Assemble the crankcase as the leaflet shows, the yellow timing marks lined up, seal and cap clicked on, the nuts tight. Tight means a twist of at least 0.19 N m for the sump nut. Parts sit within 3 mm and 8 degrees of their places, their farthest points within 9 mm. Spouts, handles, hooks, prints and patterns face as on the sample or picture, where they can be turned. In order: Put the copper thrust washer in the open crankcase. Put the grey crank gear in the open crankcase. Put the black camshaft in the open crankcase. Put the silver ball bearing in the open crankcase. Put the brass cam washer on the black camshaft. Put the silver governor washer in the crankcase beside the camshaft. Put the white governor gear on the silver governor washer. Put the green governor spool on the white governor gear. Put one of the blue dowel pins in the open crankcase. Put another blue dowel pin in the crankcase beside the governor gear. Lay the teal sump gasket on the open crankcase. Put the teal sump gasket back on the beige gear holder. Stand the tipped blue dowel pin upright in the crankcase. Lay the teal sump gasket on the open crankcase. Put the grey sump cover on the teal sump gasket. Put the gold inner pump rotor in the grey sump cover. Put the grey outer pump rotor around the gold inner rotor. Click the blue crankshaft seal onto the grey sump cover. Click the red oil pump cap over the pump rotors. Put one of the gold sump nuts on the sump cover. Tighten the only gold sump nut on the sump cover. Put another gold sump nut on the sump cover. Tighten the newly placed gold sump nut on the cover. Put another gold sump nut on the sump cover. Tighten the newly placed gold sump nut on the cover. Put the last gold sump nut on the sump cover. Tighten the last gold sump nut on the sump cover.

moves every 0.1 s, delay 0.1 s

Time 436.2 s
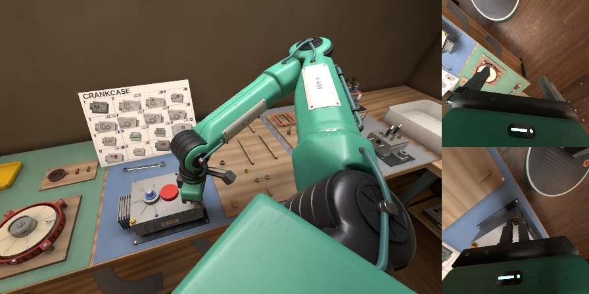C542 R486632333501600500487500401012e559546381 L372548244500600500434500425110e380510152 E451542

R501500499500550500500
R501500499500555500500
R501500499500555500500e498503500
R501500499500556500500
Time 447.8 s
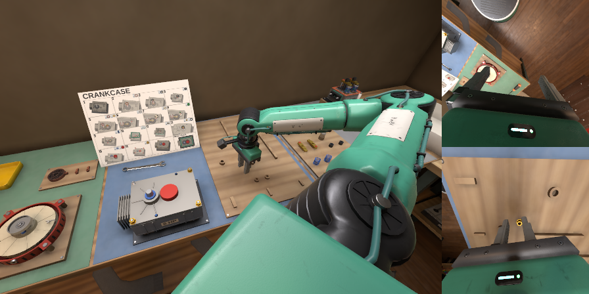C542 R527646380500600500448500585028e612567352 L372548244500600500434500425110e380510152 E451542

R509504510500493500500
R504501504500497500500
hold
hold
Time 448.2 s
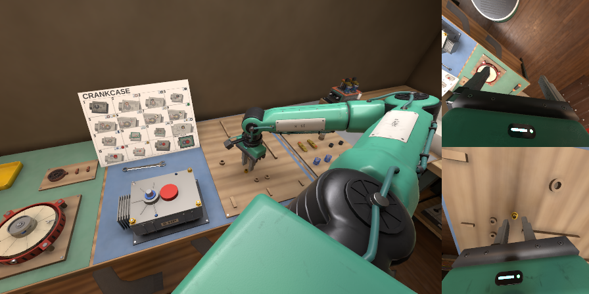C542 R529647383500600500442500582028e613567351 L372548244500600500434500425110e380510152 E451542

hold
hold
hold
R500499498
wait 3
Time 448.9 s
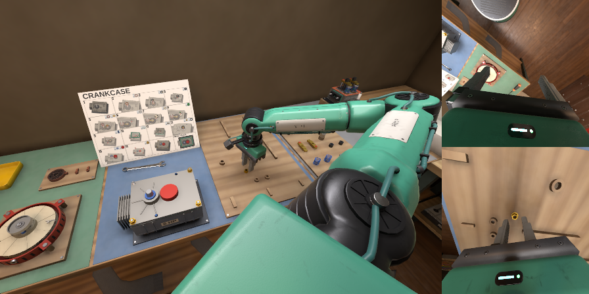C542 R529647382500600500443500582028e613567351 L372548244500600500434500425110e380510152 E451542

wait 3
R498505498
R496511496
R497513497
R499510498
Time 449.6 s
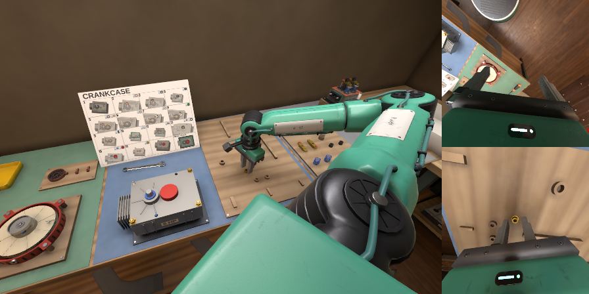C542 R528651382500600500443500582028e612567353 L372548244500600500434500425110e380510152 E451542

hold
hold
R500499499
hold
R500499499500500500472
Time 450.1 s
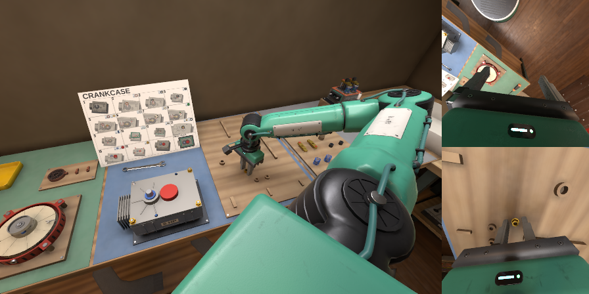C542 R528653381500600500443500582028e611567354 L372548244500600500434500425110e380510152 E451542

hold
hold
hold
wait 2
R499491499500498500500
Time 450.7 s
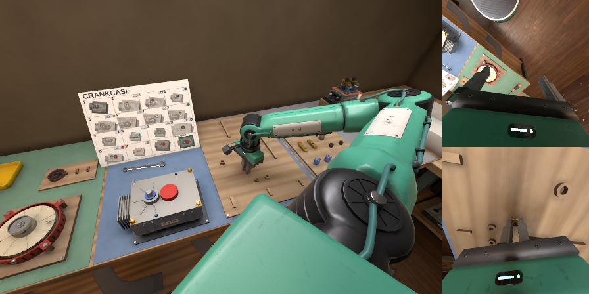C542 R528653381500600500443500582012e611567354 L372548244500600500434500425110e380510152 E451542

R497481498501495500500
R494469497501489500500
R490463495500484500500
R482463493500481500500
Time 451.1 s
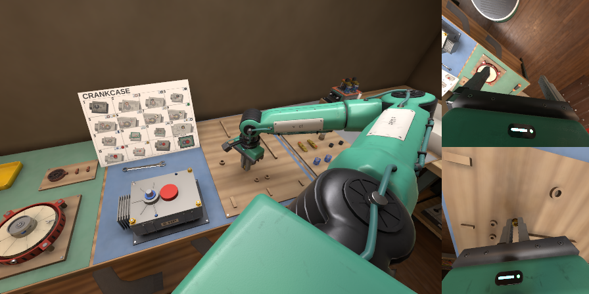C542 R527646381500600501436500577012e612567353 L372548244500600500434500425110e380510152 E451542

R474468491500481500500
R466476488500480500500
R462482487500480500500
R461488487500480499500
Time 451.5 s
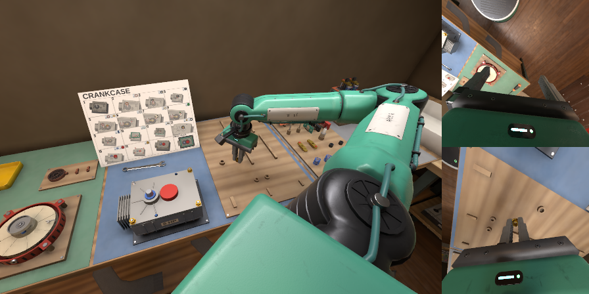C542 R514632377500600501415500553012e603563361 L372548244500600500434500425110e380510152 E451542

R460491486499481500500
R459493486499481500500e458485526
R459493486500481500500e458482524
R460492486501480500500
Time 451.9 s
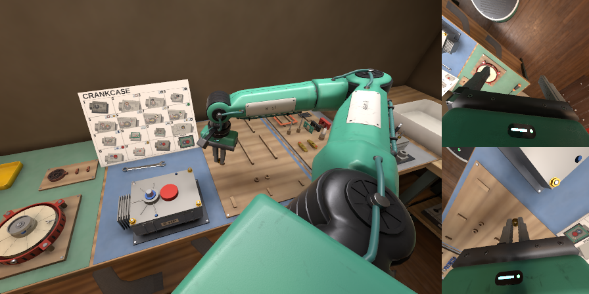C542 R497628372501600500404501527012e586558372 L372548244500600500434500425110e380510152 E451542

R460493486500480501500
R459493486500481501500
R459493486500481500500
R459493486500480500500
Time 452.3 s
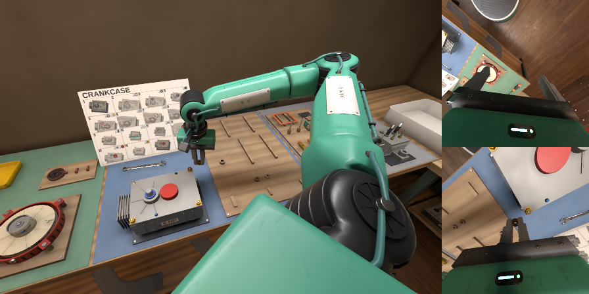C542 R480625367500600500400500499012e567551379 L372547244500600500434500425110e381510152 E451542

R459493486500480500500
R460494486500481500500
R460493486500481501500
R460494486500480501500e453491502
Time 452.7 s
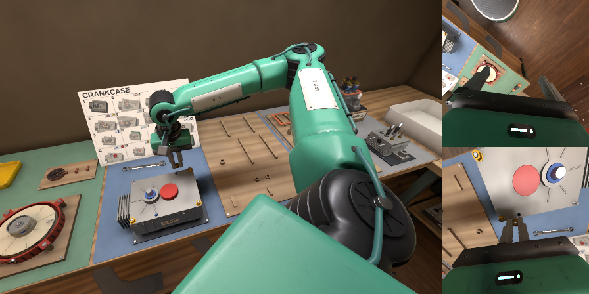C542 R465623362501600500403501474012e553549382 L372547244500600500434500425110e381510152 E451542

R460495487500480500500
R459496487500480500500
R460499486500481500500
R462501487500482501500
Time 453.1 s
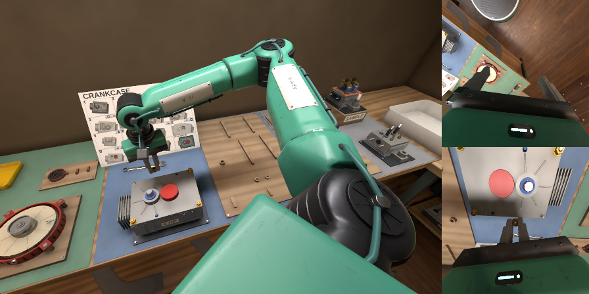C542 R445622356501600500417501444012e529547382 L372548244500600500434500425110e381510152 E451542

R466504489500484501500
R477505492500488501500
R487503495500493501500
R495501498500497500500
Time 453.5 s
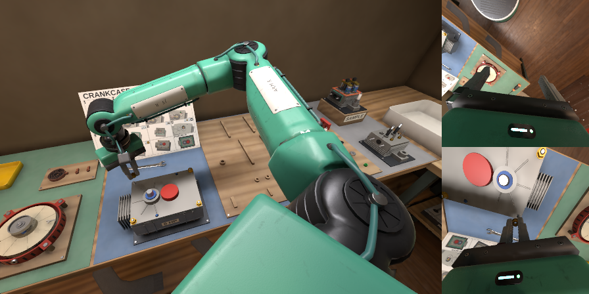C542 R433623352501600501430501428012e518548380 L372548243500600500434500425110e381510152 E451542

R499500499500499500500
R501499500
hold
hold
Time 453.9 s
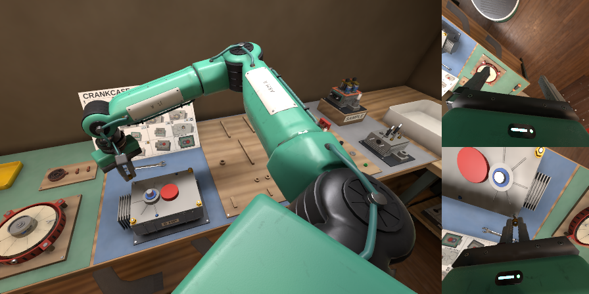C542 R431624352501600501431501427012e517549380 L372548243500600500434500425110e381510152 E451542

hold
R502499500
hold
R502500500
hold
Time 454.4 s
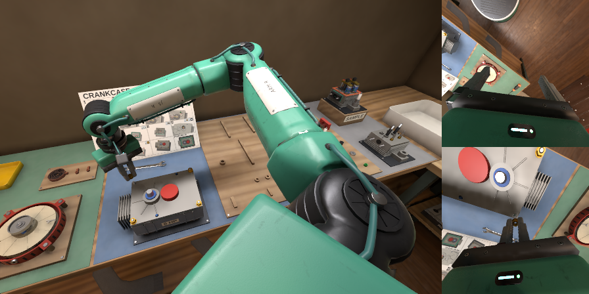C542 R432624352501600501431501427012e518549380 L372548243500600500434500425110e381510152 E451542

hold
R501499500
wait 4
R501503500
R501508500
R502512499e495503499
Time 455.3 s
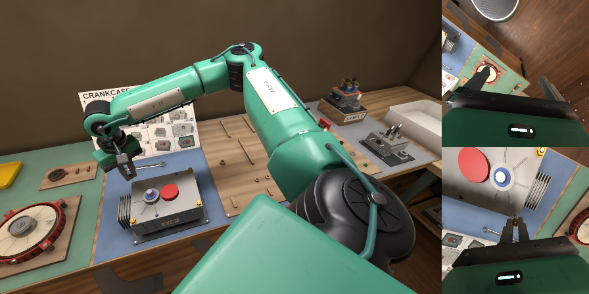C542 R432625352501600501431501427012e518550380 L372548243500600500434500425110e381510152 E451542

R501512499
R501509500
R501507500
R502506500
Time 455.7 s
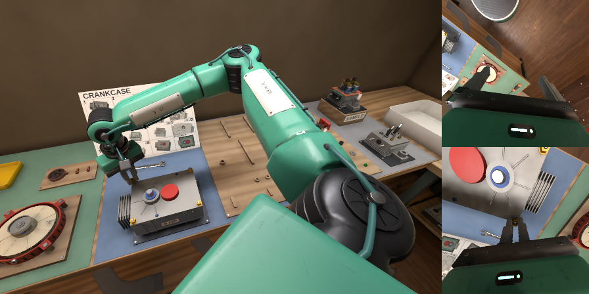C542 R432629352501600501431501427012e517551380 L372548243500600500434500425110e381510152 E451542

R502505500
R501503500
hold
hold
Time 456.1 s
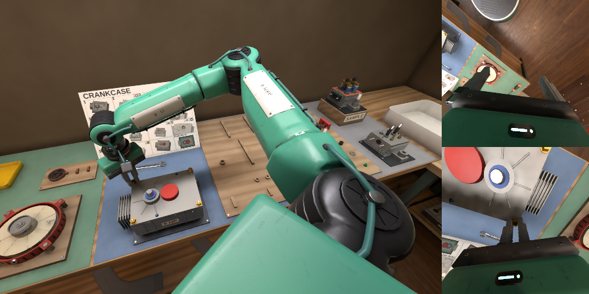C542 R432631352501600501431501427012e516551381 L372548244500600500434500425110e381510152 E451542

hold
R501501500500523500500
R501501500500545500500
R501501500500555500500e497499499
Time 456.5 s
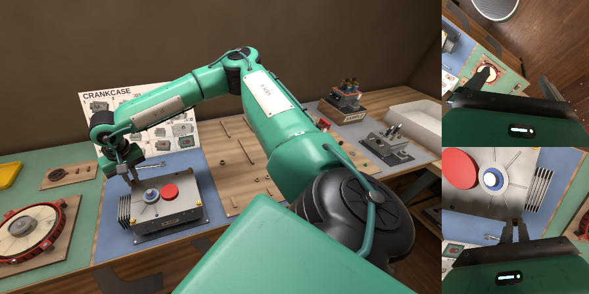C542 R432631352501600500413501451012e516551381 L372548244500600500434500425110e381510152 E451542

R501501500500556500500
R502501500500557500500
R502501500500557500500e497499499
R502501500500557500500
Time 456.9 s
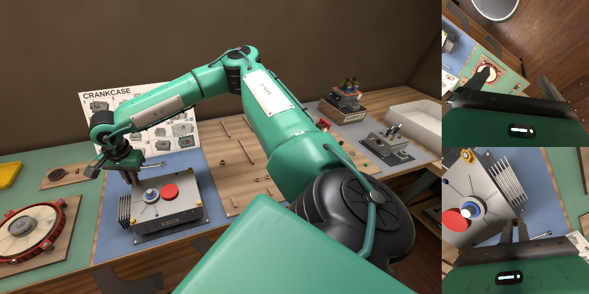C542 R432631352500600500404500529012e516550380 L372548244500600500434500425110e381510152 E451542

R502501500501557500500
R502501500500557500500e498497499
R502501500500556500500
R503501500500557499500
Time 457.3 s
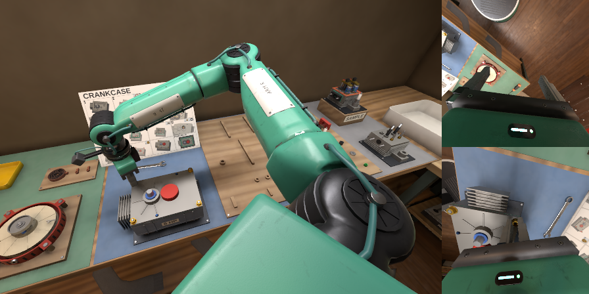C542 R431631352500600500455500589012e516549380 L372548243500600500434500425110e381510152 E451542

R503501500500556499500
R503500500500557499500e498496499
R503500499500556500500
R503500499500557499500
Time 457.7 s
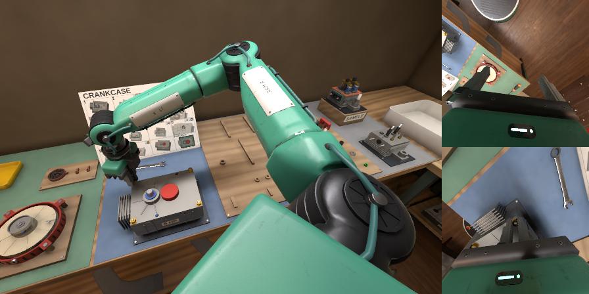C542 R432631352500600500533500594012e516547380 L372548243500600500434500425110e381510152 E451542

R503500499500557499500
R503500499500557499500e496495498
R503500499500557500500
R503500499500557500500
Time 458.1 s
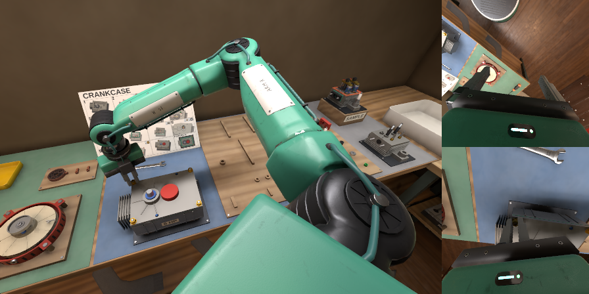C542 R432631353500600501592500540012e516546379 L372548243500600500434500425110e381510152 E451542

R502500498500556499500
R502500498500557499500e495495498
R502500498500557500500
R502500498500557500500
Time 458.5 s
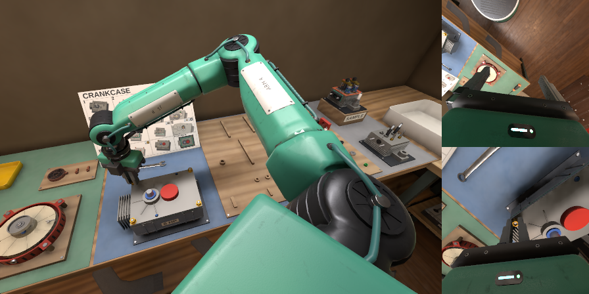C542 R432631352500600501592500462012e515544379 L372548243500600500434500425110e381510152 E451542

R502500498500553500500
R502500498500534500500
hold
R501499499499503500500
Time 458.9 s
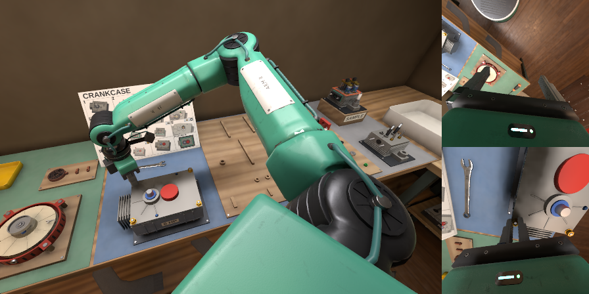C542 R432631352501600501563500422012e515543379 L372548243500600500434500425110e381510152 E451542

hold
hold
R501500499500500500510
hold
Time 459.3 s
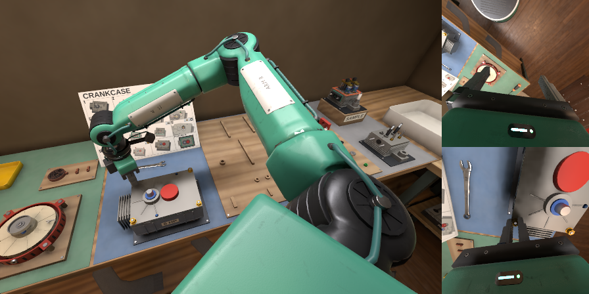C542 R432631352501600501562500422018e515543379 L372548243500600500434500425110e381510152 E451542

hold
hold
R501499500500496500500e498498499
R501499500500477500500e497499499
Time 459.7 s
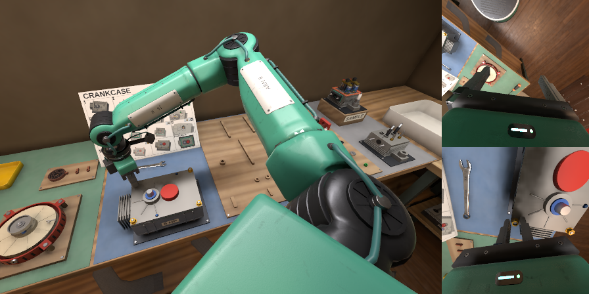C542 R432631352501600501564500423022e514543378 L372548243500600500434500425110e381510152 E451542

R501498499500457500500
R501499499500447500500
R502500500500445500500
R501499500499445500500e500505501
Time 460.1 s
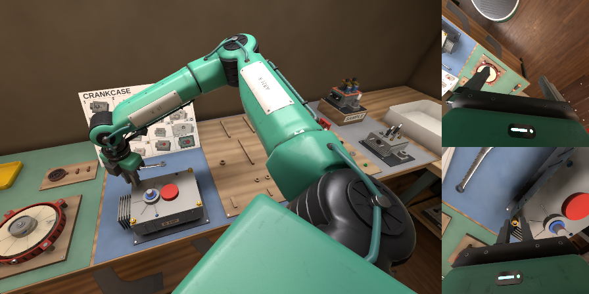C542 R432631352501600501596499472022e515544379 L372548243500600500434500425110e381510152 E451542

R501498500499444500500
R501499499500445500500
R501500499500444501500
R501499500500444501500e499503500
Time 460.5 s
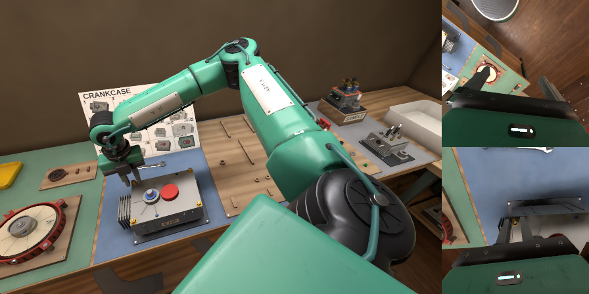C542 R432631352501600500587499549022e515546379 L372548243500600500434500425110e381510152 E451542

R501499500500444500500
R501498500500445500500
R501499500500444500500
R501499500500444500500e499502500
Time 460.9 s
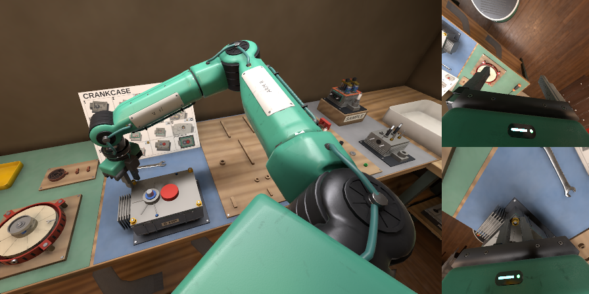C542 R432631352501600501515499599022e516548380 L372548243500600500434500425110e381510152 E451542

R502500499499444500500
R501499499499444500500
R501499500500444500500
R501499500500444500500e499502500
